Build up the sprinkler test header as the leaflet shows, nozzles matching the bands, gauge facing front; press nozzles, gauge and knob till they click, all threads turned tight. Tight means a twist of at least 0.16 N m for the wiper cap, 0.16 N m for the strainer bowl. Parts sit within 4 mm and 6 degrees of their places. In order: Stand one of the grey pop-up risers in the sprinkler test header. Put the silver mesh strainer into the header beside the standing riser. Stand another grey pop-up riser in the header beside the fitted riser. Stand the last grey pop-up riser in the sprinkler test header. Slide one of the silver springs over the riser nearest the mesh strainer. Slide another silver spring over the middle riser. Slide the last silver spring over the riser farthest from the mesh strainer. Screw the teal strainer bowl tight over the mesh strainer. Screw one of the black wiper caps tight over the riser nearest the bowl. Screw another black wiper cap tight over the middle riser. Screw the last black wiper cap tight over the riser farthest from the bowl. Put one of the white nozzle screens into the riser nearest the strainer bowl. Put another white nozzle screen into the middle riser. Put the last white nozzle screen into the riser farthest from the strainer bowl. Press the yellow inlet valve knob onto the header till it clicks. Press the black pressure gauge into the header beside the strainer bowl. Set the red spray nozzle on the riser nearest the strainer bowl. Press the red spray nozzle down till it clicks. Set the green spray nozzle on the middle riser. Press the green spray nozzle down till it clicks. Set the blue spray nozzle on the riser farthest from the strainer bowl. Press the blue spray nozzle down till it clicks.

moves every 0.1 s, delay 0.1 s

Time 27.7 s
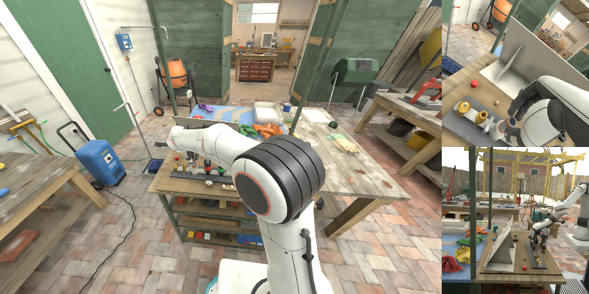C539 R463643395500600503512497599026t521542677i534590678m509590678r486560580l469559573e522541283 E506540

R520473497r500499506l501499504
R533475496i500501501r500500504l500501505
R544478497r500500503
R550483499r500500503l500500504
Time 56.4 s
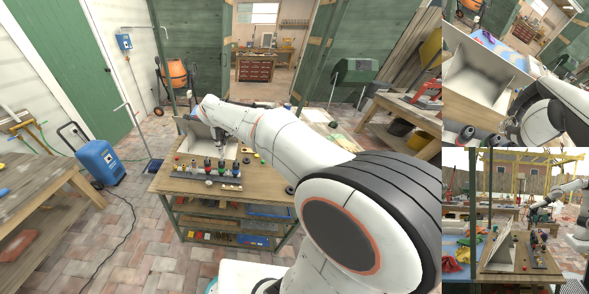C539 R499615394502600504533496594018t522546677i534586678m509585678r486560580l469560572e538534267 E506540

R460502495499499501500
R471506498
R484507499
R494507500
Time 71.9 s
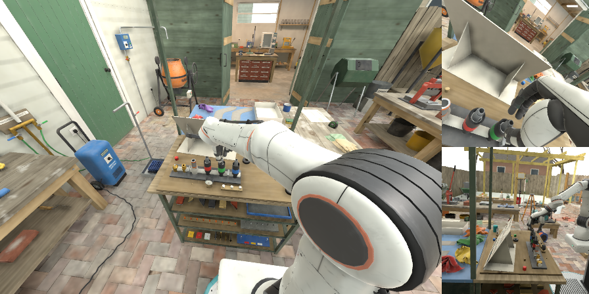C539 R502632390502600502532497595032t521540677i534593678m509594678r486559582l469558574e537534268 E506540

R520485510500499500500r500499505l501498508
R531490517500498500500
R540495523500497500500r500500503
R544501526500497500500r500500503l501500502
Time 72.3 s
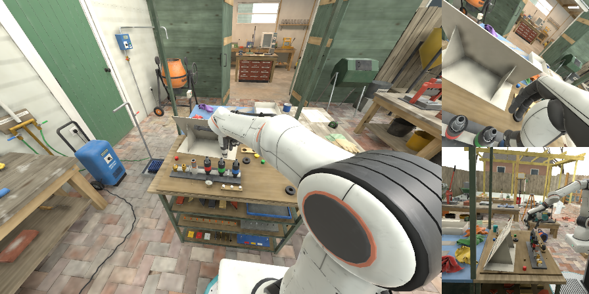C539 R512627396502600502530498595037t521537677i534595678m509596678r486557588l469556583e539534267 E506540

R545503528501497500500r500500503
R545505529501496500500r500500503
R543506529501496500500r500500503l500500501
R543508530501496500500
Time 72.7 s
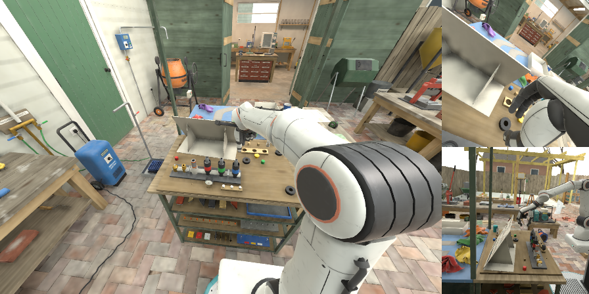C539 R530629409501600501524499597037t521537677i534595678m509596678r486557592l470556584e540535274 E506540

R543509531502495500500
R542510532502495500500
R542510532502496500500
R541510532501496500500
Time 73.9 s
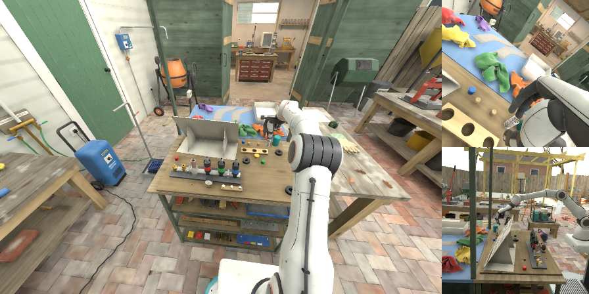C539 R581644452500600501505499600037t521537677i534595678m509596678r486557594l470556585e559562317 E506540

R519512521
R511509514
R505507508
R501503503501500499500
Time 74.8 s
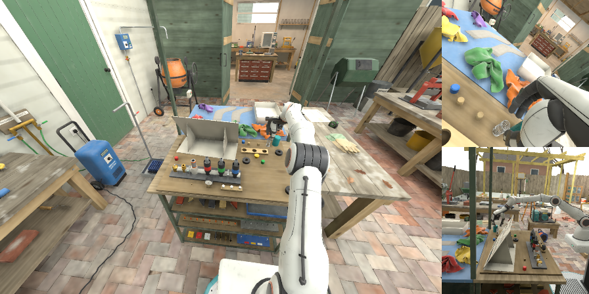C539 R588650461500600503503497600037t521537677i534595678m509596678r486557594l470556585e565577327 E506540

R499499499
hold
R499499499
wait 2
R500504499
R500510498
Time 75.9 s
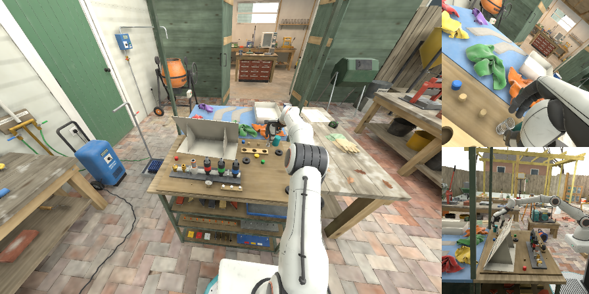C539 R588656461500600503503497600037t521537677i534595678m509596678r486557594l470556585e565578327 E506540

hold
hold
hold
Rt501506500i500496500m500495500
R500500499
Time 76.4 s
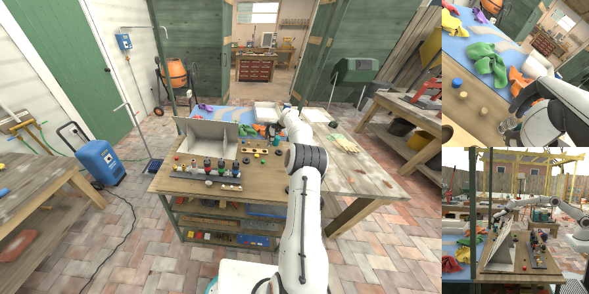C539 R588658461500600503503497600037t521537677i534595678m509596678r486557594l470556585e565578327 E506540

Rt500505500i500496500m500495500
Rt500504500i500496500m500495500
Rt500504500i500496500m500495500
Rt500505500i500496500m500494500
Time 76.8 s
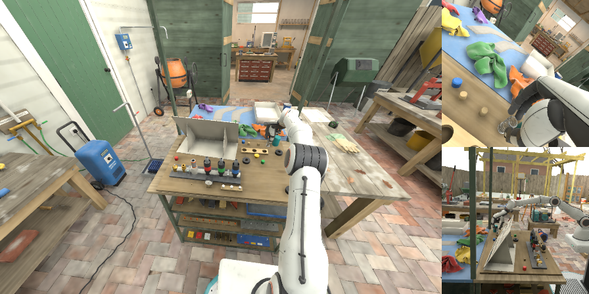C539 R588658461500600503503497600025t521544677i534590678m509589678r486557594l470556585e565578327 E506540

Rt500500499i500496500m500499500
Rt500499499i500495500
Rt500504499i499500500m500497499
R500498499t500509498i499500499m500495498r500500498l500500498
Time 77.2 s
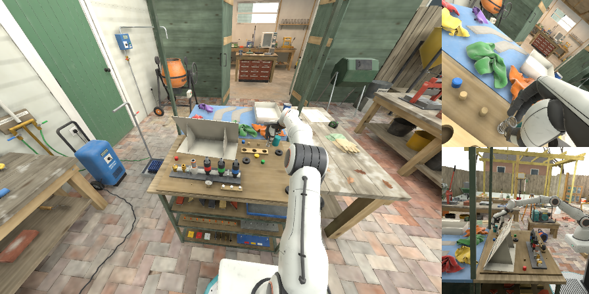C539 R588658461500600503503497600021t521544677i534586678m509587679r486557594l470556585e565578327 E506540

R500492498r500500496l501500496
R500484498t500508498i500497499r500500496
R499477498r500500496l501501496
R497475496m500495498r500500496l501501496
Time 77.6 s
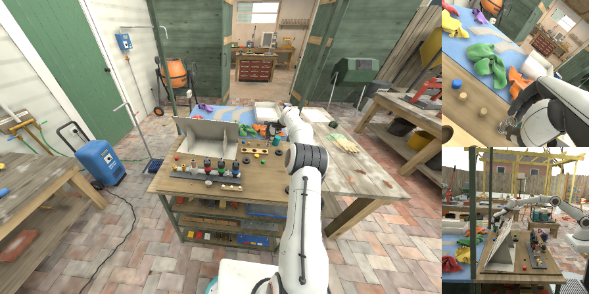C539 R588655461500600503503497600019t522546676i533587678m509586678r486557590l470556582e565577327 E506540

R490473488t500508498r500500496
R482472479500501500500r500501496l500501497
R474472471500502500500t500509498m499495498r500501496l500501497
R470474467499503500500t500510498i499497499m499494498r499501496l500501497
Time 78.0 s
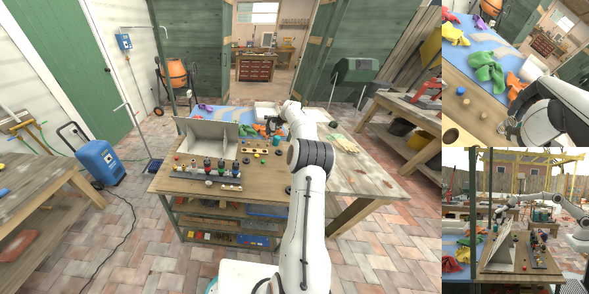C539 R584644457500600503504497600019t522546676i534586678m509586678r486557585l470557577e562568321 E506540

R468477464499503500500i499496499r499501497l500501497
R468480463499502500500t500510498r499501497
R467482462499503500500r500502498l500501498
R467482463499503500500
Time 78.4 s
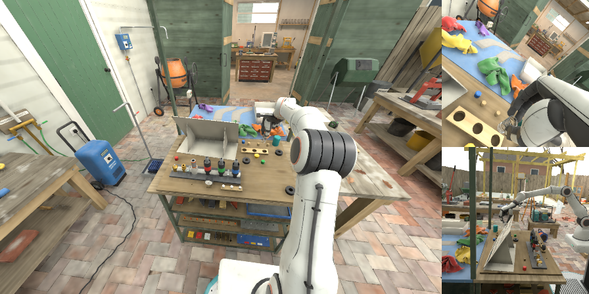C539 R571634442500600504508496600018t522547677i533586678m509586678r486558581l469559574e554551306 E506540

R467484463498503500500
R467484462498503501500t500510497r499502499
R467485462499503501500
R466485461499503500500
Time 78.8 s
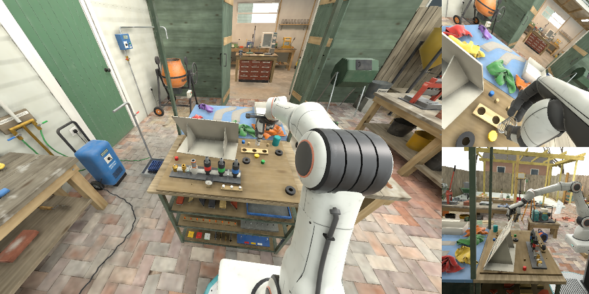C539 R556627426501600504513496599018t522547677i534586678m509586678r486560580l469559572e547540289 E506540

R465486461498503500500
R466486462498503500500
R467487463498503500500
R466488462498503501500
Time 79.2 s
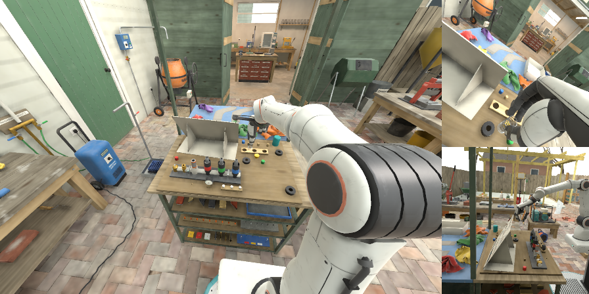C539 R542621410501600504518496598018t522547677i534586678m509586678r485561579l469559572e543535272 E506540

R467490463498502501500
R470492466499502500500
R476495472
R481498479
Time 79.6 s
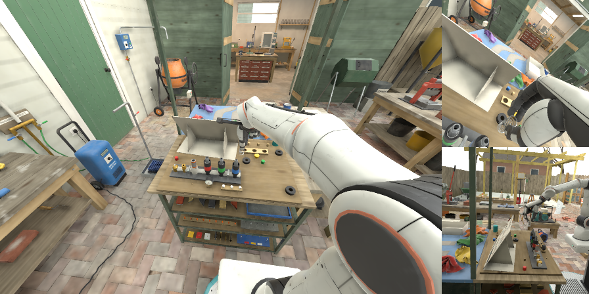C539 R528617394501600504522496597018t522547677i534586678m509586678r485561579l469559572e543533258 E506540

R488502487498500501500
R495505494
R499503498
Rt499506498i500497499m500495498
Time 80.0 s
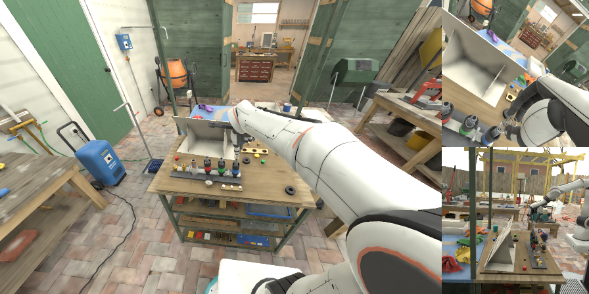C539 R522618388501600503522496597018t522547677i534586678m509586678r485561579l469559572e544532254 E506540

hold
hold
Rt499507498
hold
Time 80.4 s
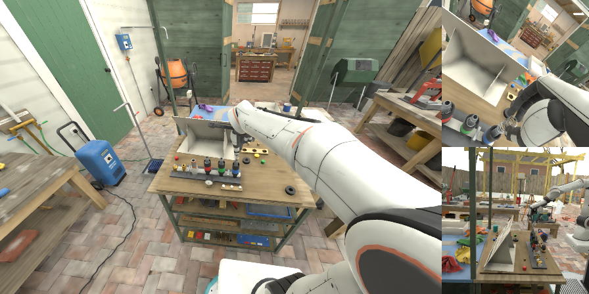C539 R522618387501600503522497597019t521546677i534586678m509586678r485561579l469559572e544532254 E506540

R502500499
hold
hold
hold
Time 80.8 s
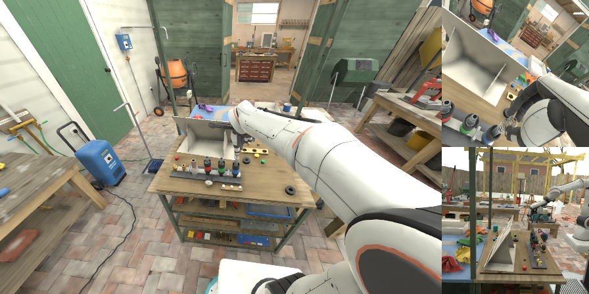C539 R522618387501600503522497597018t521546676i534586678m509586678r485561579l469559572e544532254 E506540

R499504500500500498500
R498508501500500497500
R499510501
R501510500
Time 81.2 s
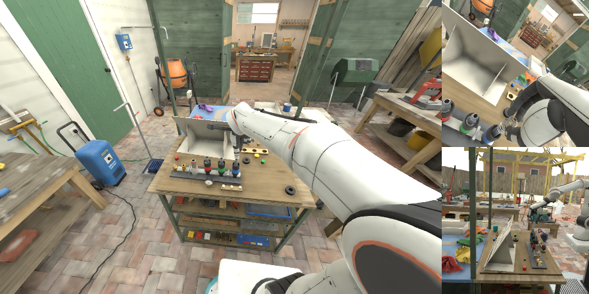C539 R522620388503600503522497597018t521546676i534586678m509586678r485561579l469559572e544532255 E506540

R501512499
R501515499
R501519499500500500500
R501523499
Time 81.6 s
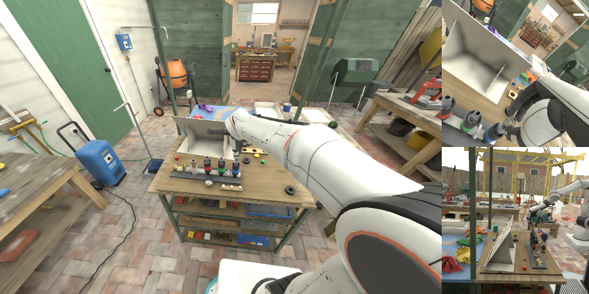C539 R522626388503600503522497597018t521546676i534586678m509586678r485561579l469559572e543532257 E506540

R501525500
R500524500
R501517500
R501511499t500508498m500494497
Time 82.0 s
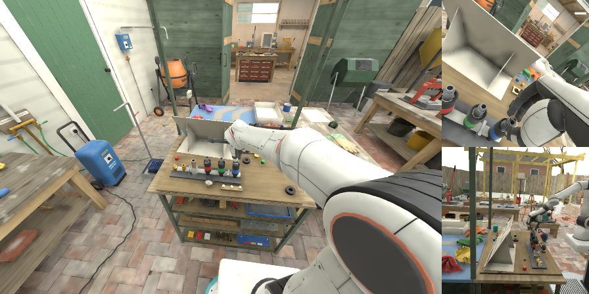C539 R522636388503600502522497597018t521546676i534586678m509586678r485561579l469559572e542533260 E506540

R501505499
hold
Rt500509498
hold
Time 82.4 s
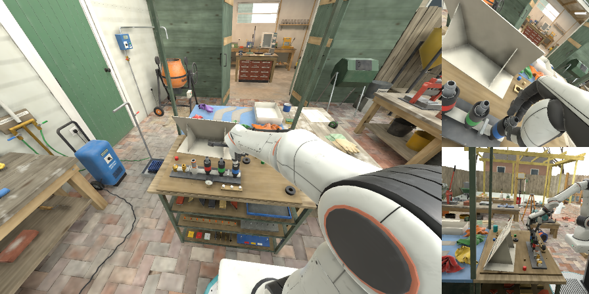C539 R522640388503600502522497597018t521546676i534586678m509585678r485561579l469559572e542533262 E506540

Rt500507499m500496499
Rt500502500i500499500m500499500
R501498499t500499500i500501500m500501500
Ri500502500
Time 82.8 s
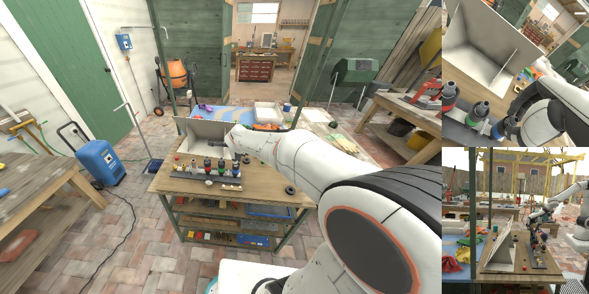C539 R522640388503600502522497597019t521545677i534586678m509586678r485561579l469559572e542533262 E506540

R500498499t500498500i500502500m500502500
R500492499t500498500i500503500m500502500
R501484499t500495500i500506500m500507500r500499502l500499502
R501479500t500490499i500511500m500511499
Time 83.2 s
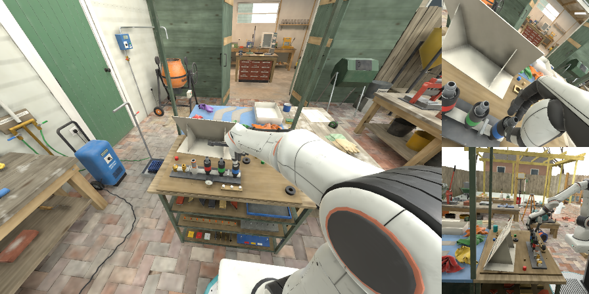C539 R522638388503600502522497597024t521543677i534588678m509588678r485561579l469559572e542533261 E506540

R503478501t500485500i500515501m500515500r500497508l501497507
R509480506t500486500i500514500m500514500r500498505l501499504
R517484514500501500500r501496506l501498507
R526491524r500498505l501499506
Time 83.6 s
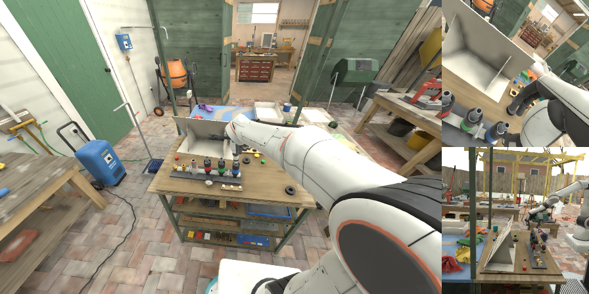C539 R523629389503600503522497597054t521529677i534604678m509604678r486558586l469557578e543533259 E506540

R534496531500502500500
R538501534500503501500r500500503
R540503536r500501502
R540505536501503500500r500501502
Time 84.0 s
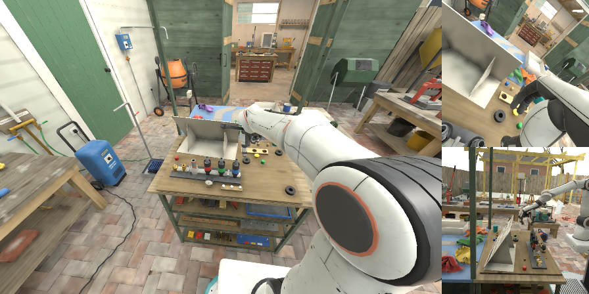C539 R536627402502600501525498597062t521525677i534608678m509608678r486556591l469556584e542534268 E506540

R540506535501504500500r500501502
R539507535501504500500
R539508535502503499500
R539509535502503499500
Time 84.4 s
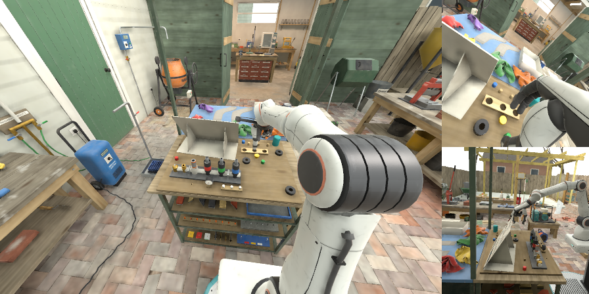C539 R553630417501600500529499596062t521525677i534608678m509608678r486557594l470556584e545538284 E506540

R538509534502504500500l500500501
R539509535501504500500
R538510534501504500500
R539511535
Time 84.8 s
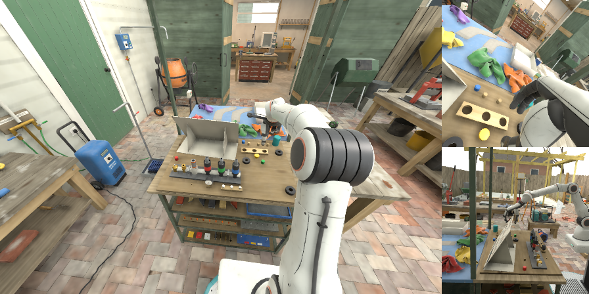C539 R569634433501600500534499594062t521525677i534608678m509608678r486557594l469556585e550546299 E506540

R538511534502503499500
R538511534502504499500
R537512535502503500500
R534513532502502500500
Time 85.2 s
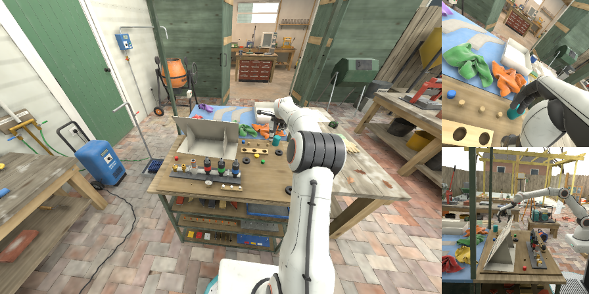C539 R586640448501600500538499592062t521525677i534608678m509608678r486557594l469556585e557559315 E506540

R532512529502502499500
R527511525502502499500
R522511521501502500500
R515510515
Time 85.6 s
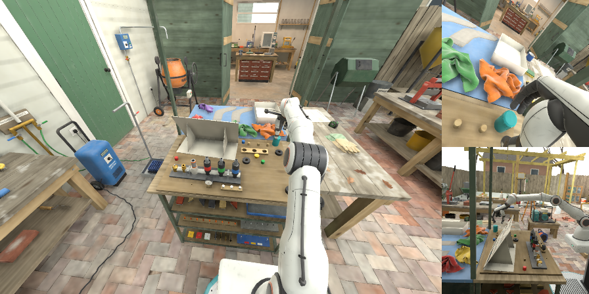C539 R599645461501600501540499591062t521525677i534608678m509608678r486557594l469556585e564578328 E506540

R509508508
R504504503
hold
hold
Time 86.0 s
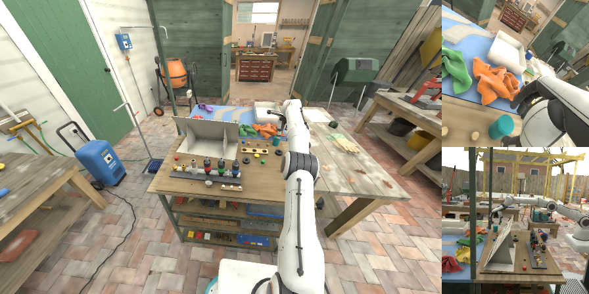C539 R604649465500600501541499591062t521525677i534608678m509608678r486557594l469556585e567591333 E506540

hold
hold
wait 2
R499498499
hold
